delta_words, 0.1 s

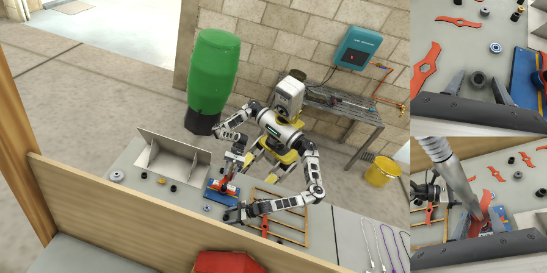R 310 1011 844, -21 68 -70, -96 0 28, 41. L 324 1147 684, -73 68 8, 11 0 99, 60. Base. Camera 1169, 12 66 74, 98 -18 0

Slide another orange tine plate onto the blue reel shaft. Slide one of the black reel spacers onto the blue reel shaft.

R down 47 close 10 L right 0 B500500500
